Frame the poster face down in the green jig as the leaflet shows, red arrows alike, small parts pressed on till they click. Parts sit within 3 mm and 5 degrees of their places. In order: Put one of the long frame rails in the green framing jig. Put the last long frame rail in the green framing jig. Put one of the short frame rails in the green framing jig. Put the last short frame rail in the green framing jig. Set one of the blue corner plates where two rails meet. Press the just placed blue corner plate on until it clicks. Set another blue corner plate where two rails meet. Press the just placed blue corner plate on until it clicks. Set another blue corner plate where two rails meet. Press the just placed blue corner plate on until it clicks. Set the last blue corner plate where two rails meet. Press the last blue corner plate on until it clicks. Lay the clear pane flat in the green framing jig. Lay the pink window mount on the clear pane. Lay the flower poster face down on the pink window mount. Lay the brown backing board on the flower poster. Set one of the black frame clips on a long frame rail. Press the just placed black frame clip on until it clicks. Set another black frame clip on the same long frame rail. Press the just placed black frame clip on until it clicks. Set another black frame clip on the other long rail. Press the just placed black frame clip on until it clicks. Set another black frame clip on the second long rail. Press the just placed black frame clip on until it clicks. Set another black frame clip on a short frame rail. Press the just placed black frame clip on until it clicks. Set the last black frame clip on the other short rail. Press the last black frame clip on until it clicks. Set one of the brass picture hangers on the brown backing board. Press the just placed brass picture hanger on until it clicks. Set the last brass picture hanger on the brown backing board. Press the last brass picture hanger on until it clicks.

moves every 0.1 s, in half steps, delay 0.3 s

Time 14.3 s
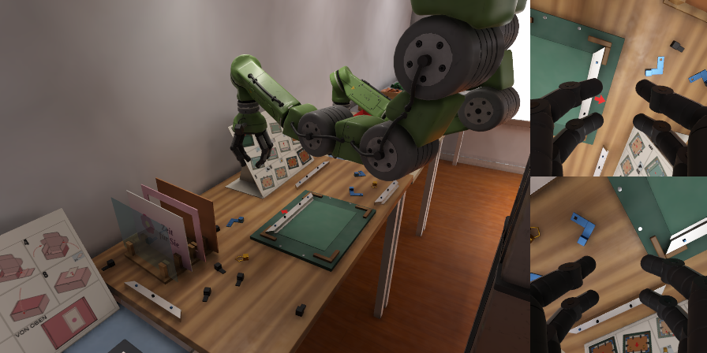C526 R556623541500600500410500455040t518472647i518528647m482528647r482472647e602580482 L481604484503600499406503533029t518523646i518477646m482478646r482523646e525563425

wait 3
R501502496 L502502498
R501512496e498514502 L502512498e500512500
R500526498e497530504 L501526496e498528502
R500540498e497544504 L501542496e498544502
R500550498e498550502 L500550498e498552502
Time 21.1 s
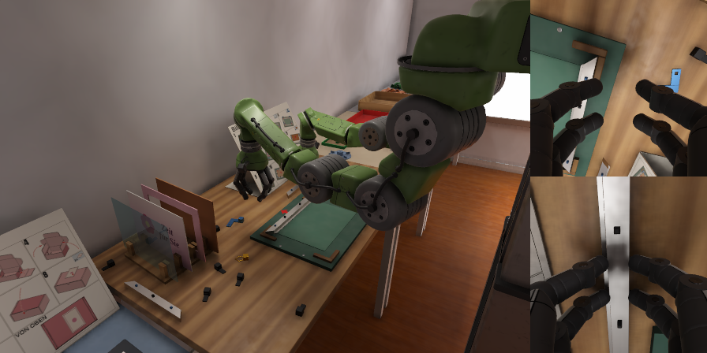C526 R529664569496600502583504444016t518484648i518517647m482517647r482483647e580595507 L481633483502600499406503533029t518523646i518477646m482478646r482523646e525592426

R502494498r500530484
R502484498m500470484
R501468496
R501448492
R503436484
R505442460
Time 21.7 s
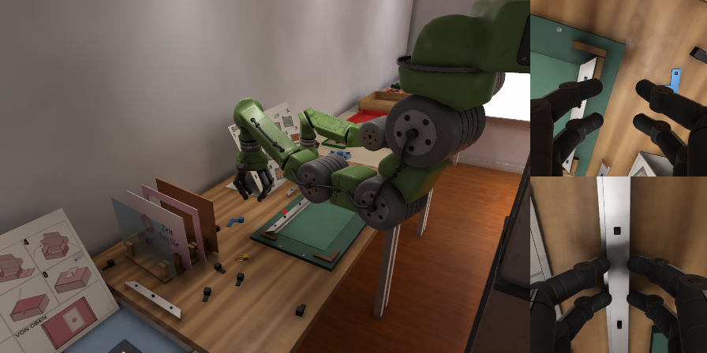C526 R529663569496600502583504444013t518485646i518515646m482515646r482485646e580594507 L481633484503600499406503533029t518523646i518477646m482478646r482523646e525592426

R508460430
R511480404
R512492386
R514498376
R512500374
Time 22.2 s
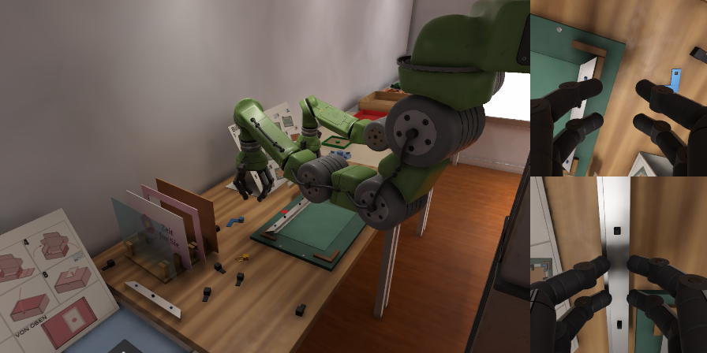C526 R530650561496600503582505444013t518485646i518515646m482515646r482485646e583593500 L481633484503600499406503533029t518523646i518477646m482478646r482523646e525591426

R512500376
R512498376
R518498377
R524502378
R531504380
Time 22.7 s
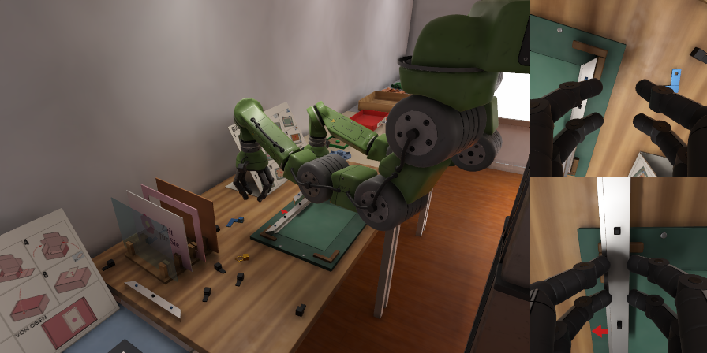C526 R533648529496600503582505444013t518485646i518515646m482515646r482485646e595601479 L481633483503600499406503533029t518523646i518477646m482478646r482523646e525591426

R539504383
R546504386
R553504394
R552510412496502497500
R544516433
